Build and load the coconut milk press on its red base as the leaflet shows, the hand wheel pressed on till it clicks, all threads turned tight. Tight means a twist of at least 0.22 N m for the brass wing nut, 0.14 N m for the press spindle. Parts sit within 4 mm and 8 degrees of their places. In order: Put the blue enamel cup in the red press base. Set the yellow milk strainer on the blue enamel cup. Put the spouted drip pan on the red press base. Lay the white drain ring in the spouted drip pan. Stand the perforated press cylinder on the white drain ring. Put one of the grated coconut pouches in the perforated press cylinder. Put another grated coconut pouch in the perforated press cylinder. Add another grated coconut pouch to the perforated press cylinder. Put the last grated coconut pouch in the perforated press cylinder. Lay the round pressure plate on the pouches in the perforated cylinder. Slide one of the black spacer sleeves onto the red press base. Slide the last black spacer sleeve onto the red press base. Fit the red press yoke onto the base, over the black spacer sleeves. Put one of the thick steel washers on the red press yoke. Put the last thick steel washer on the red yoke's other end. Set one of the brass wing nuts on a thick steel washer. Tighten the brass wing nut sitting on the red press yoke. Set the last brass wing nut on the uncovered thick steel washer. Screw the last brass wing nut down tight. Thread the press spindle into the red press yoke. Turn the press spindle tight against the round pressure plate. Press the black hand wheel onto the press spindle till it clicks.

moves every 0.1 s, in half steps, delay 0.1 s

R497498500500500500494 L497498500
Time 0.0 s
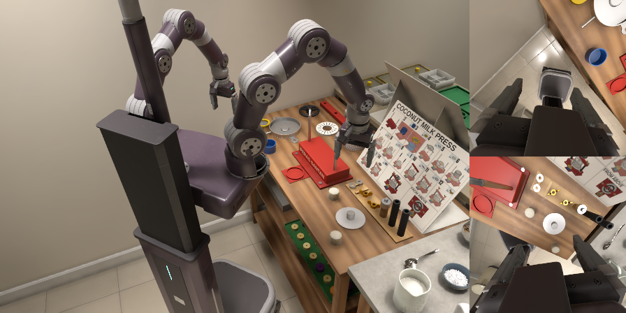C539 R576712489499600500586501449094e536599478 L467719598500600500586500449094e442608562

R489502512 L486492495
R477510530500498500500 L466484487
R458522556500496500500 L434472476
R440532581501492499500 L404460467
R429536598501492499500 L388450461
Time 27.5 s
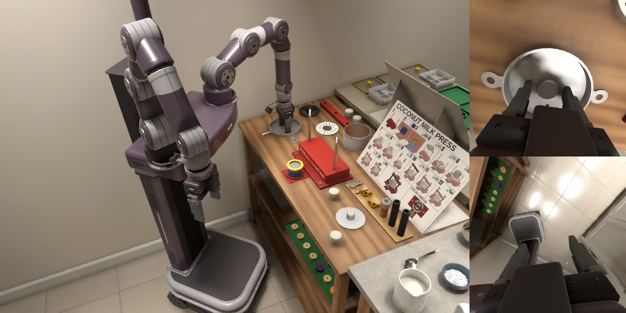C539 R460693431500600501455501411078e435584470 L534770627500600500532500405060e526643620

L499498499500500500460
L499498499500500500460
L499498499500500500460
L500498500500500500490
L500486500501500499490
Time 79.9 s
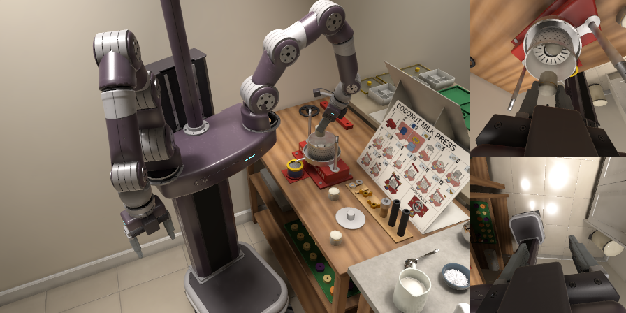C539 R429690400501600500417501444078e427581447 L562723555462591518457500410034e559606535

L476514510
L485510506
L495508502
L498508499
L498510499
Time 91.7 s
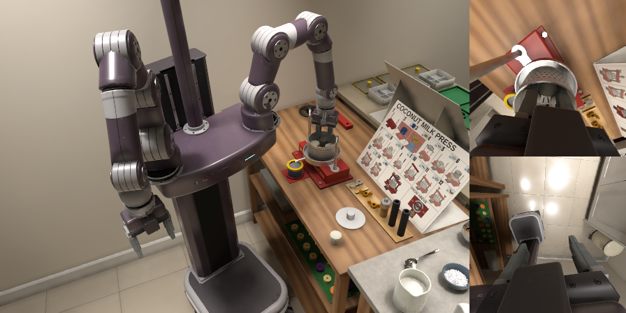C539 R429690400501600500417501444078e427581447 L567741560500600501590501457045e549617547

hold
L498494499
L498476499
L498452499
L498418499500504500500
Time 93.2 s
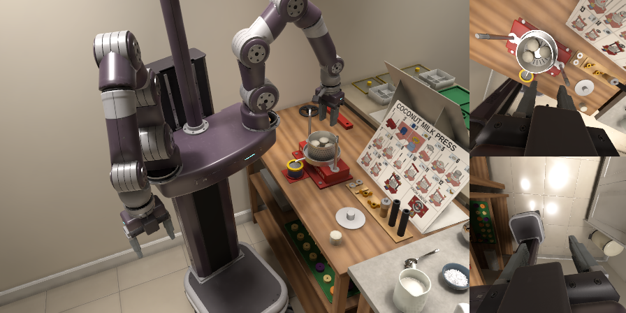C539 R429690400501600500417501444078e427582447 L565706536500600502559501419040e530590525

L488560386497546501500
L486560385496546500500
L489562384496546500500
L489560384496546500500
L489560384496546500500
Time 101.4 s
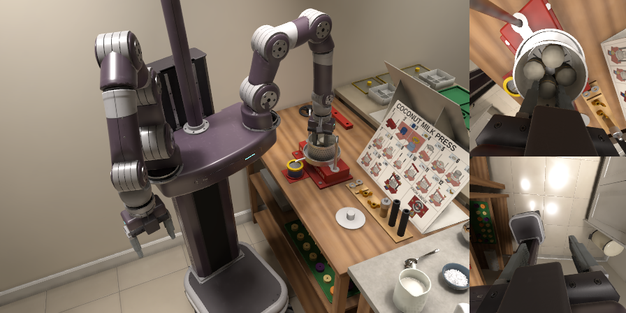C539 R429690400501600500417501444078e427582448 L561741548500600500590500456034e551614542

hold
hold
L498500499498500499510
L498498499498500499506
L498498499500500500500
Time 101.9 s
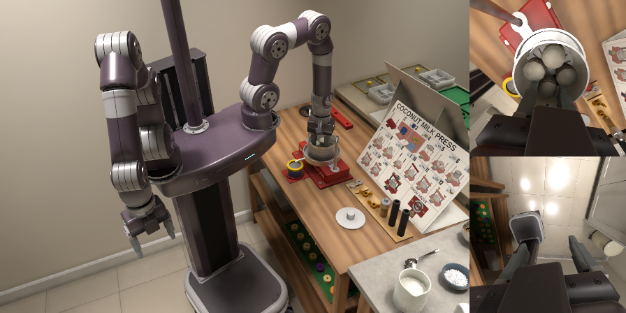C539 R429690400500600500417501444078e427582448 L561741548500600499590499456044e550615542

L500498500
L500496500
L498478499
L498454499
L498422499500502500500
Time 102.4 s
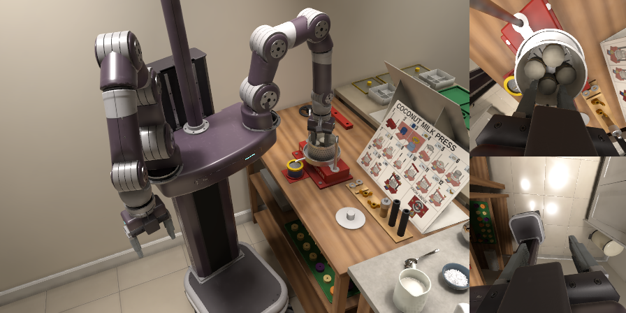C539 R429690400500600500417501444078e427582448 L561738548500600499590500456040e549613542

L498396499500506500500
L498382499500510500500
L498380495499514502500
L506394473499526502500
Re500502500 L512420445499536502500e458450452
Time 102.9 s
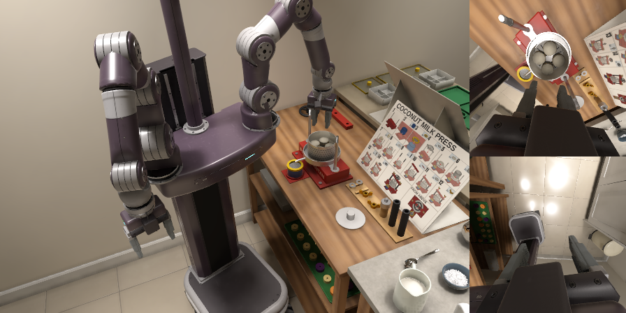C539 R429690400500600500417501444078e427582448 L561711547501600500586499449040e534593533

L519478421499544502500e504482461
L524534408499544502500e547516469
L525570402499542502500e571540466
L524578403498542499500e579548461
Re500498500 L523580405498540499500e573558451
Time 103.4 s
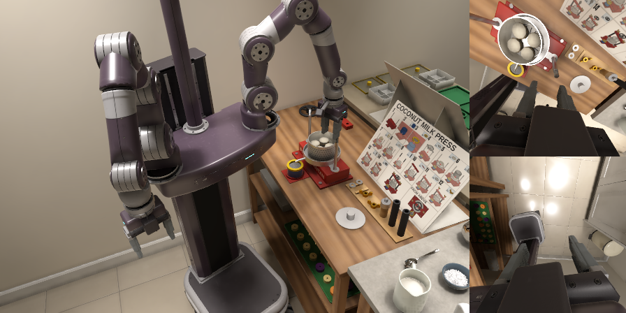C539 R429690400501600500417501444078e427582448 L566714525499600501561501421040e537591522

L522580407498540499500e566566443
Re500498496 L521582404497540498500
L521580404497538498500
L521580404498538499500
L520580406498540499500
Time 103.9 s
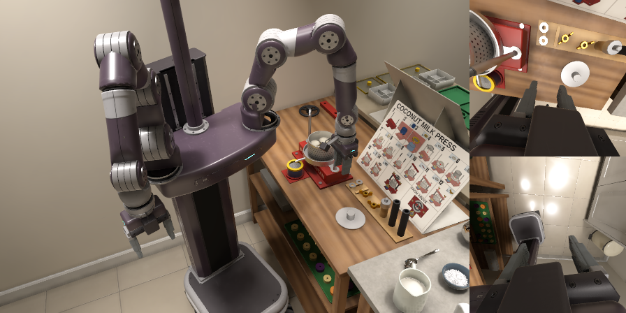C539 R429690400501600500417501444078e427582448 L572735501499600501530501405040e555607507

L518578409497538498500
L517572416497536498500
L514556434497528498500
L508536456498518499500
L504518477498510499500
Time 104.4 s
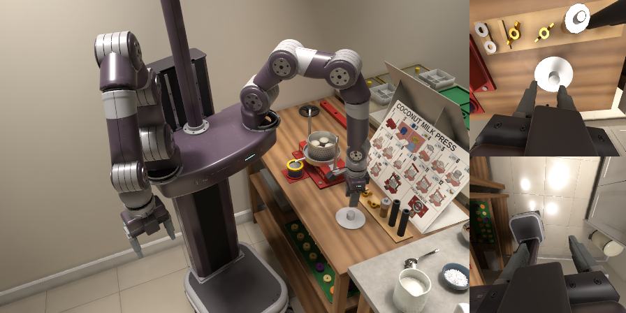C539 R429690400501600500417501444078e427582448 L577753481499600501501501400040e562626489

hold
hold
hold
L499498502498500499510
hold
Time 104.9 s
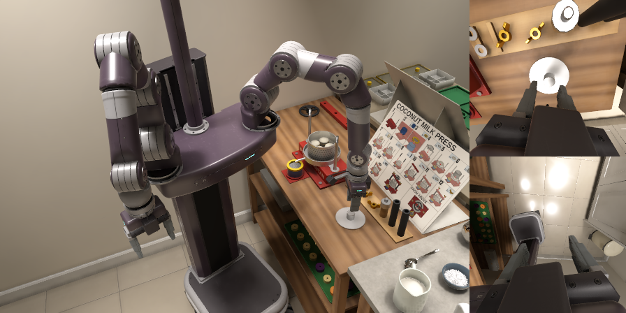C539 R429690400501600500417501444078e427582448 L578754479500600500498500400043e562629487

hold
hold
L497502501
L495518497
L494538494
L496552495
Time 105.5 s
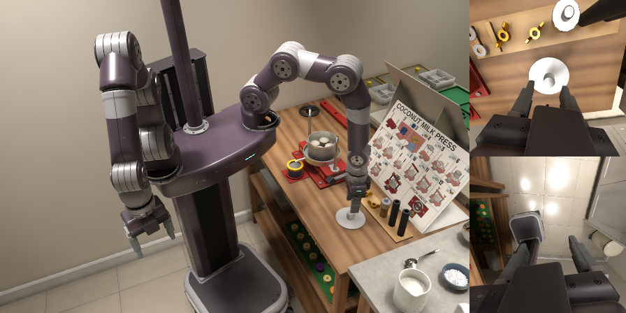C539 R429690400501600500417501444078e427582448 L577756479500600500498500400050e563630487

L497556496
L498544499
L499526502
L499510502
hold
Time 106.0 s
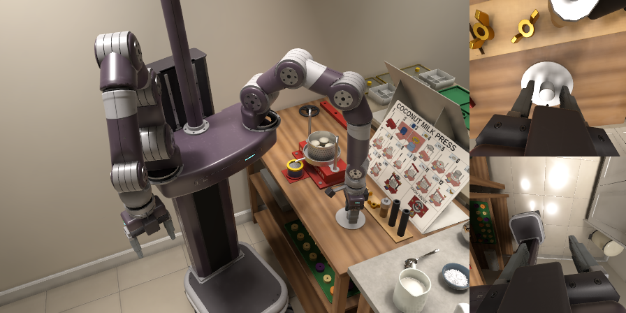C539 R429690400501600500417501444078e427582448 L577768478500600500498500400050e565641485

hold
hold
hold
L499498502501500498460
L499498502501500498460
L497498501500500500468
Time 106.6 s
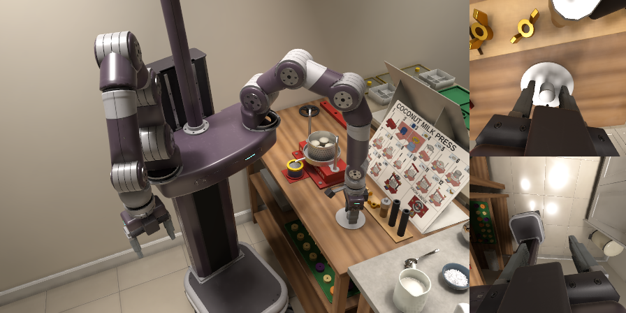C539 R429690400501600500417501444078e427582448 L577768478500600500498500400033e565642485

hold
L499496502
L499476502
L499448502
L497412501500498500500
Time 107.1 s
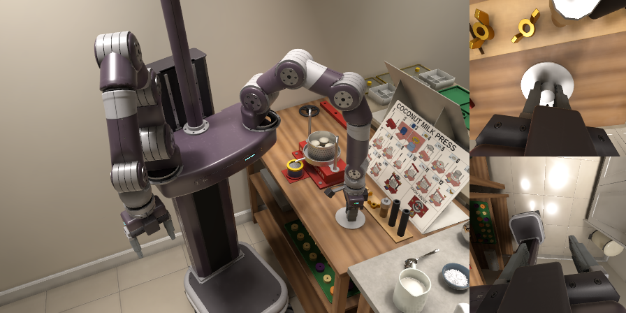C539 R429690400500600500417501444078e427582448 L577767478500600500498500400027e565640485

L497384501
L497368501
L497366501
L498366503502498501500
L497366510
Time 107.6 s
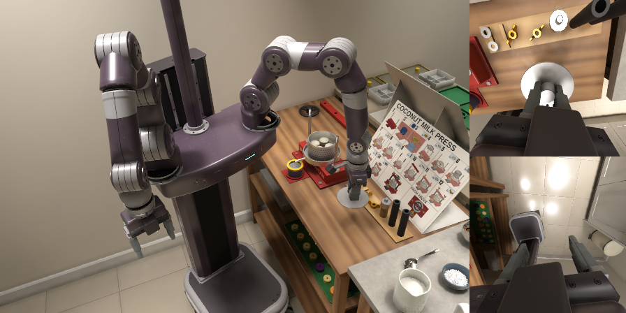C539 R429690400500600500417501444078e427582448 L577738478501600499499499400027e556614489

L493374533
L490386559499498502500
L486414591500496500500
L482442614502496501500
L482470627503496502500
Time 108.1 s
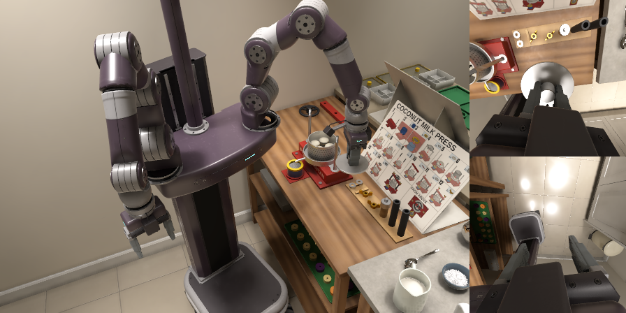C539 R429690400500600501417501444078e427582448 L575708490501600499501499400027e539592504

L482484632503496502500
L481492633503496499500
L481492633503496499500
L481496633
L479502632503496502500
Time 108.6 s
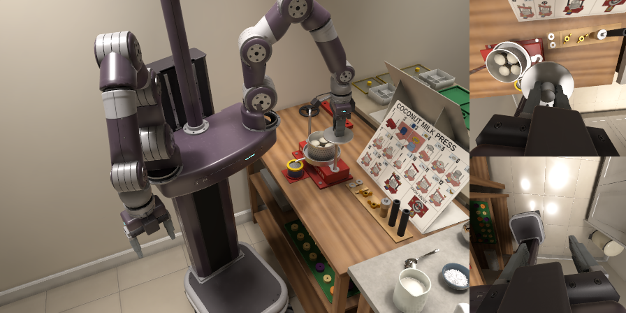C539 R429690400501600500417501444078e427582448 L570704523501600498504498400027e532587520

L481524625
L485550609504496500500
L491584570
Re500498500 L496604532e559574546
L499592506
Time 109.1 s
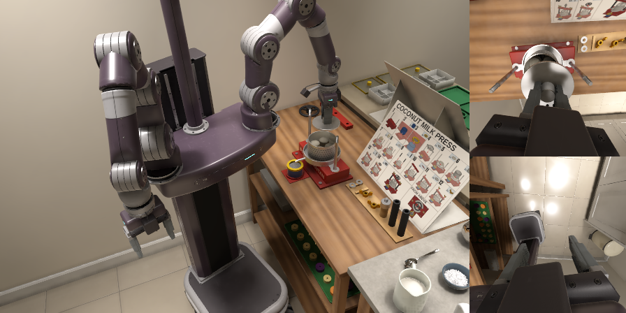C539 R429690400501600500417501444078e427582448 L566714551501600499507499400027e538594536

L498562499
L497528498
hold
L498498499500498500500
hold
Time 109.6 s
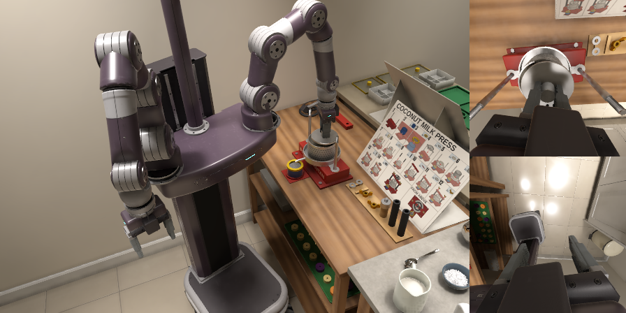C539 R429690400501600500417501444078e427582448 L566729552500600500507500400027e546605541

hold
L494506506
L486512513501500498500
L488512509
L494508503
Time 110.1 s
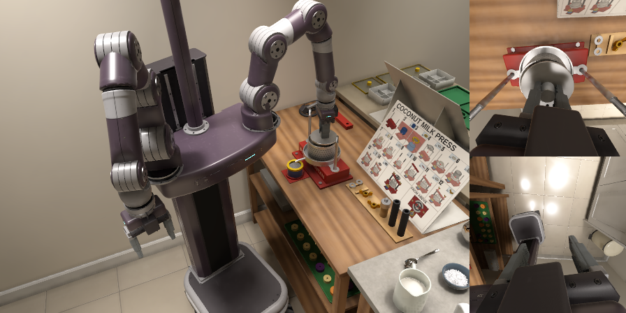C539 R429690400501600500417501444078e427582448 L565730554501600500508500400027e546606543

L498506499500500500500
L498508499
L498510499
L498514499
L500516500
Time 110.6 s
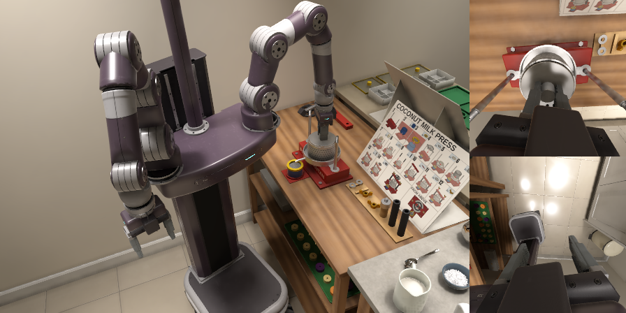C539 R429690400501600500417501444078e427582448 L564733554501600500508500400027e548608544

L500514500
L498514499
L498512499
hold
hold
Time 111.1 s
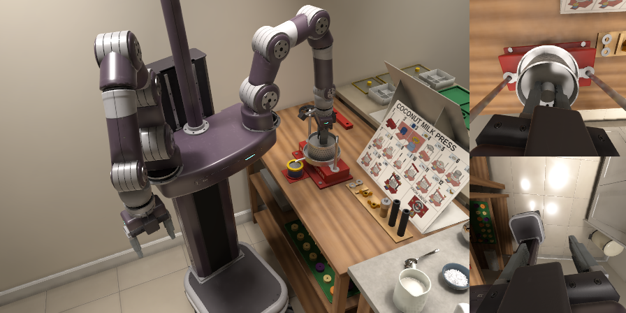C539 R429690400501600500417501444078e427582448 L564738554501600500508500400027e550612545

L498498499
hold
hold
hold
L498498499500500500515
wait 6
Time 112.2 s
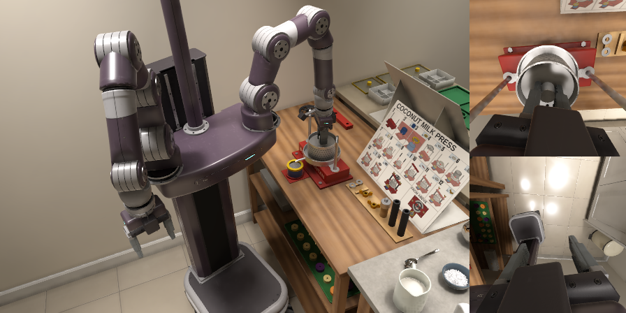C539 R429690400501600500417501444078e427582448 L564738554501600500508500400036e550612545

hold
L500498500
L500482500
L501460498
L519442486500508500500
L544436470500516500500
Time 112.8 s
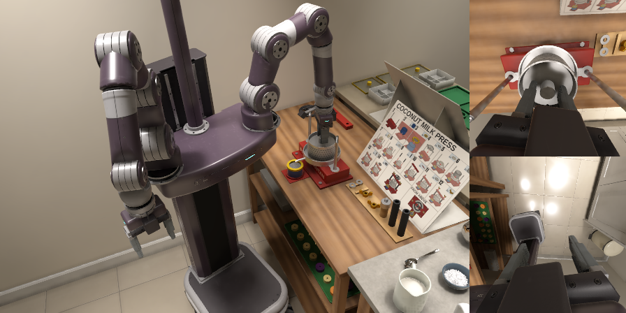C539 R429690400500600500417501444078e427582448 L565734554501600500508500400042e548609544

L577456451500522500500
L601484437500528500500
L612504430499530502500
L616510427497530501500
L610512422498530499500
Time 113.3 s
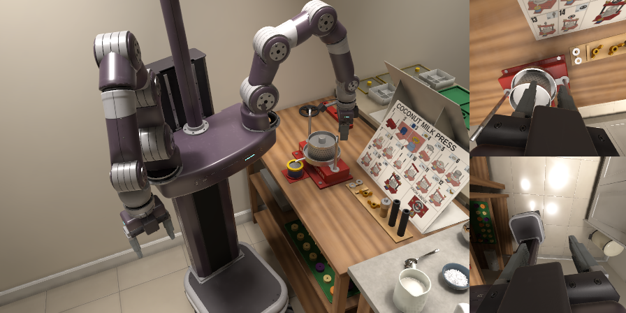C539 R429690400501600500417501444078e427582448 L585726542500600501488501401042e554606532

L601512412499532497500
L584512398499532497500
L564512385498534499500
L538512375498534499500
L517512367498532499500
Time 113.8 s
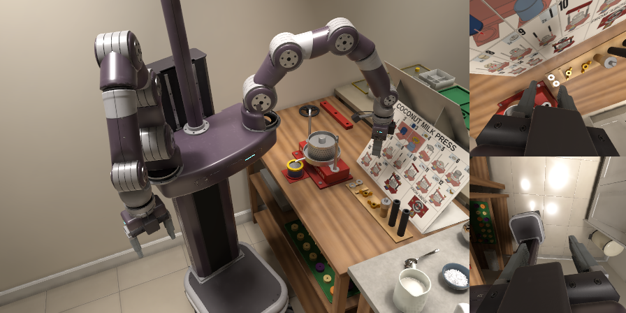C539 R429690400501600500417501444078e427582448 L609729518500600501460500408042e567616517

L500512365499530497500
L490512366498530499500
L487512367498530499500
L488510374498528499500
L488508397497522498500
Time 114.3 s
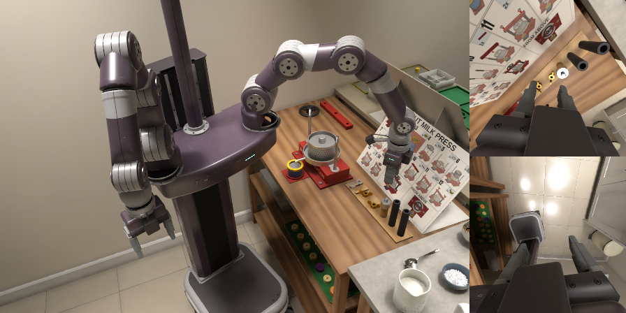C539 R429690400500600500417501444078e427582448 L610733484500600501437501422042e567621496

L490506428496516500500
L495502460
hold
hold
hold
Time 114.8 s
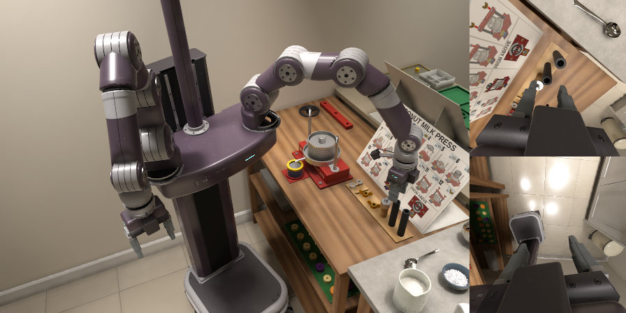C539 R429690400501600500417501444078e427582448 L608734467500600500428500430042e566625487

L503516499500502500500
L505536498
L505550498
L503550499
L499538502
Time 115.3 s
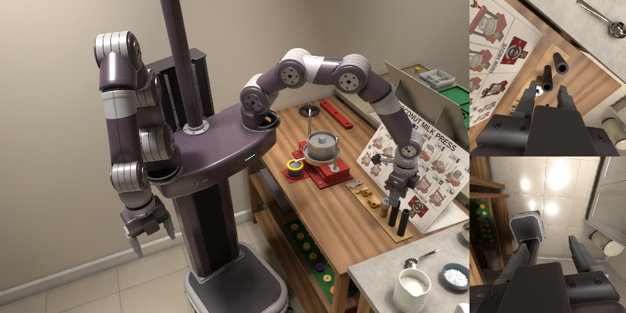C539 R429690400501600500417501444078e427582448 L610741467500600500427500431042e568630486

L496522503
L497508501
hold
hold
L499498502
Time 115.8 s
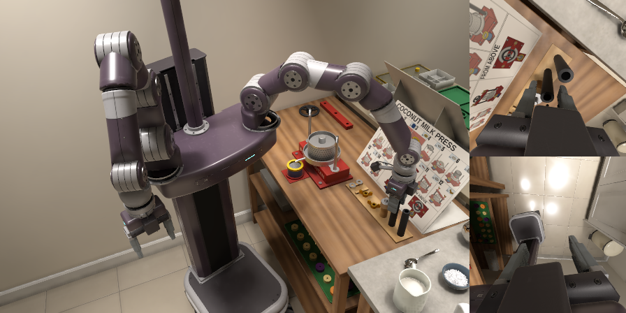C539 R429690400501600500417501444078e427582448 L610747467500600500427500431042e570635486

hold
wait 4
L497496501500500500460
L497496501500500500460
L499498502500500500460
hold
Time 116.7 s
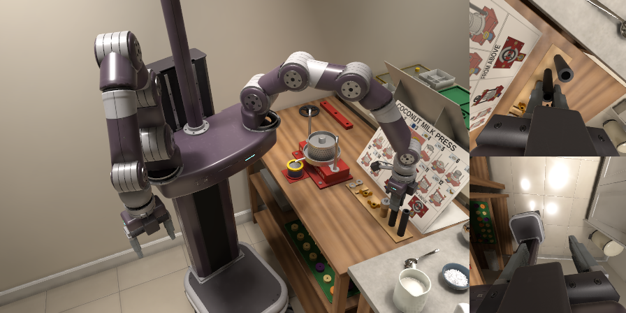C539 R429690400501600500417501444078e427582448 L610747467500600500427500431021e569635486

L497488501
L497466501
L497434501
L497400501500498500500
L494386515500492500500
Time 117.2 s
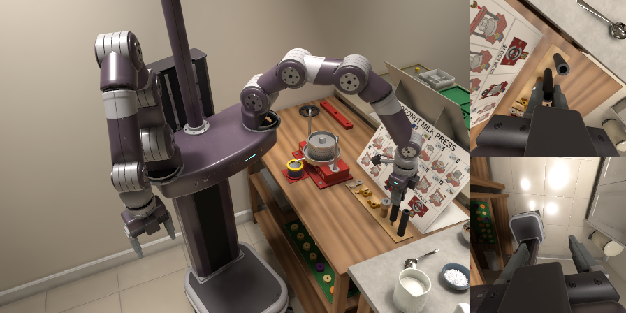C539 R430690400500600500417501444078e427582448 L610738467500600500428500431021e568629487

L490386538502484501500
L484406569502476501500
L480430598501472503500
L477450615501470503500
L475460623502468501500
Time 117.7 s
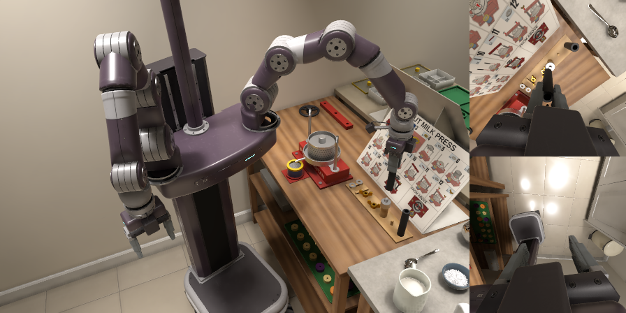C539 R429690400500600500417501444078e427582448 L606714483501600499441500419021e559609497

L472464624502468501500
L471466626502468501500
L469466625502468501500
L464466622502468501500
L456464620502466501500
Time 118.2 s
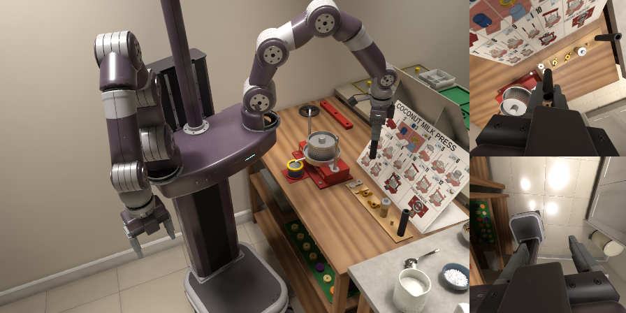C539 R429690400501600500417501444078e427582448 L600705514501600499466500406021e552598514

L448464618502466501500
L440466613503468502500
L431466608503468504500
L424466604501468503500
L421466600502468501500
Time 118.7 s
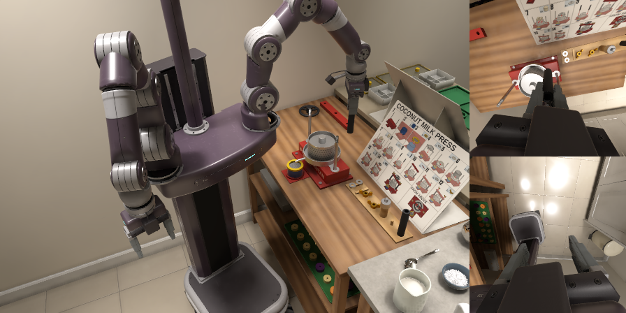C539 R429690400501600500417501444078e427582448 L585696544501600499495499400021e539590527

L420466599503468502500
L418466598503468504500
L419466597501468503500
L422468594501470503500
L438482575503476504500
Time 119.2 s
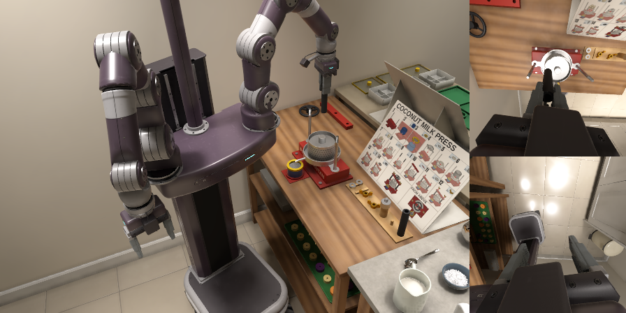C539 R429690400501600500417501444078e427582448 L565687569501600499524499403021e525585534

L460506547503484504500
L482516520
L494510506
hold
hold
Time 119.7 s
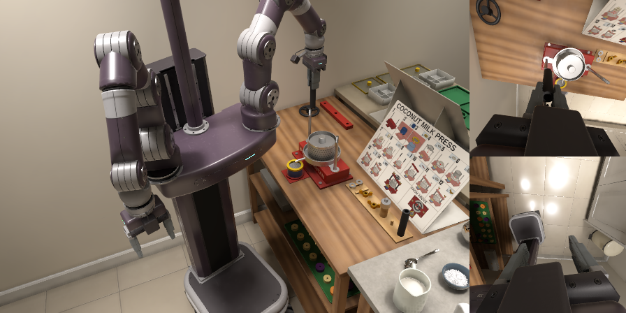C539 R429690400501600500417501444078e427582448 L558688578500600500533500405021e523586538

hold
hold
hold
L501500498
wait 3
L489504503
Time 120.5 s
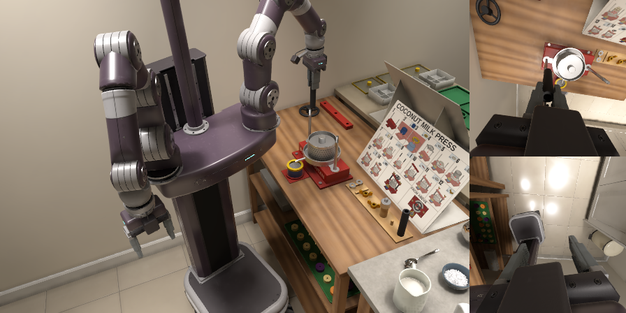C539 R429690400501600500417501444078e427582448 L558688578500600500533500405021e523586538

L483510506
L485512506501500498500
L495510502
L498508499
L499508497
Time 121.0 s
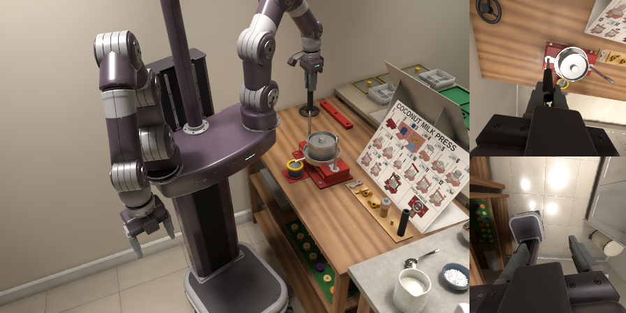C539 R429690400501600500417501444078e427582448 L556691579501600500533500405021e523586539

L498508499
L498506499
hold
hold
hold
L501516498
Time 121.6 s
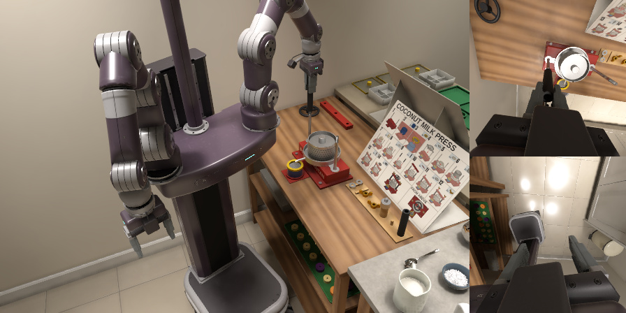C539 R429690400501600500417501444078e427582448 L555693579501600500533500405021e523587540

L501536498
L500554500
L500560500
L500564500
L500564500
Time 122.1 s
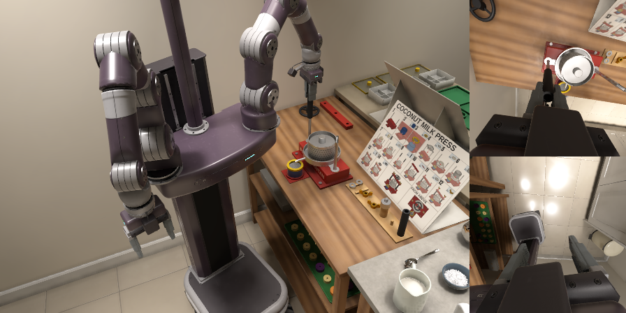C539 R429690400501600500417501444078e427582448 L556703579500600500533500405021e527591545

L500564500
L501566498
L501566498
L500562500
L500556500
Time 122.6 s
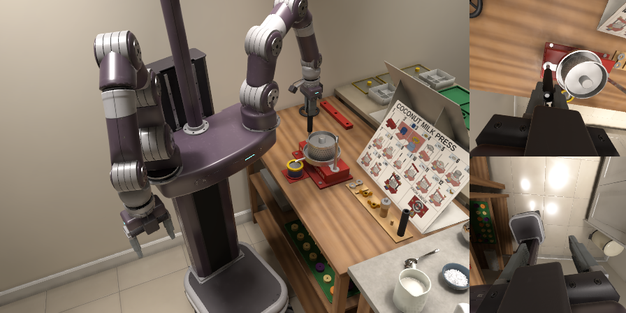C539 R429690400501600500417501444078e427582448 L556721579500600500533500405021e535602553

L500546500
L501530498
L500516500
hold
hold
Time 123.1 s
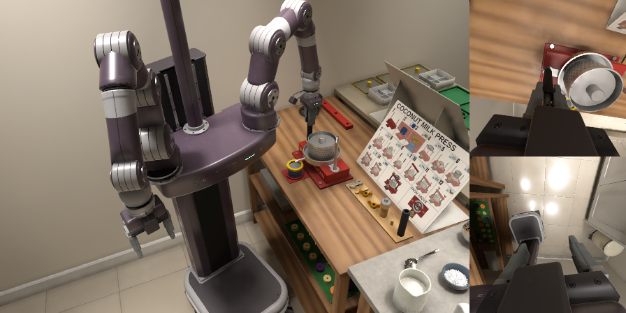C539 R429690400501600500417501444078e427582448 L556732579500600500533500405021e539610558

hold
L501498498500500500522
hold
hold
hold
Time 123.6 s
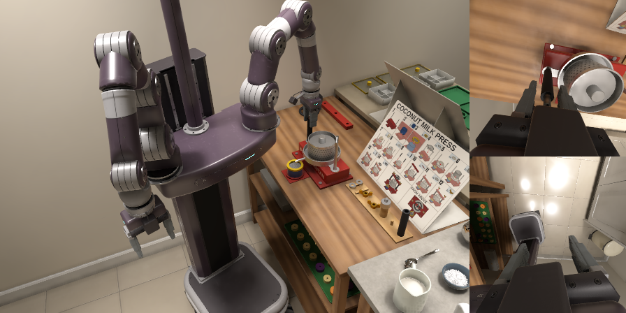C539 R429690400501600500417501444078e427582448 L556732579500600500533500405043e539610558

L498486499
L498464499
L498430499
L498398499
L508394482500502500500
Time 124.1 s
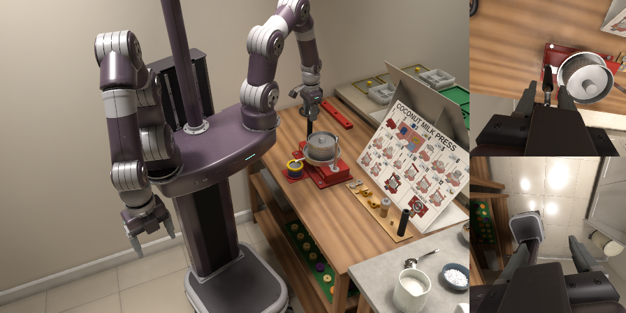C539 R429690400500600500417500444078e427582448 L556722579500600500533500405043e536604555

L531416453500508500500
L554456427499514502500
L572494407497516501500
L581518396497516501500
L583526393498516499500
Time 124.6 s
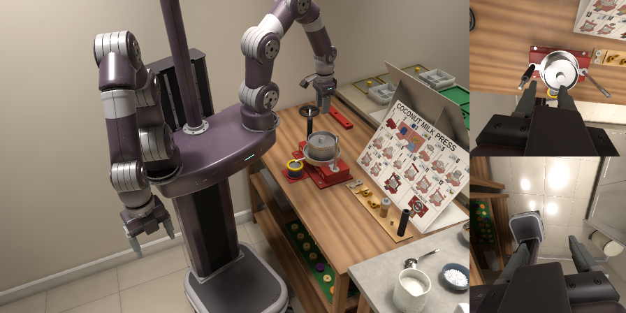C539 R429690400501600500417501444078e427582448 L568709563500600501524501403043e534593541

L581528392498518499500
L580528393498518499500
L577528390497518498500
L574528388497516498500
L567528384497516498500
